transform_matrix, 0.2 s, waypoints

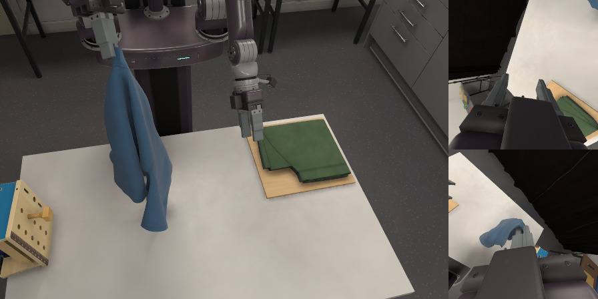R 499 -104 662, 69 12 -71, 63 -58 52, 3. L 521 219 369, 65 5 -75, -73 -22 -65, 60. Base. Camera 1116 -8 1139, -58 15 -80, 18 98 5
right matrix: 0.351 0.632 0.691 0.499 0.808 -0.578 0.118 -0.104 0.474 0.516 -0.713 0.662; gripper: 0.003
left matrix: 0.201 -0.729 0.654 0.521 -0.974 -0.221 0.054 0.219 0.105 -0.648 -0.755 0.369; gripper: 0.060
base: 0.000 0.000 0.000

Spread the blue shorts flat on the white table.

right matrix: 0.435 0.593 0.678 0.501 0.729 -0.674 0.122 -0.101 0.529 0.441 -0.725 0.663; gripper: 0.005
left matrix: 0.212 -0.691 0.691 0.520 -0.968 -0.243 0.053 0.228 0.131 -0.680 -0.721 0.351
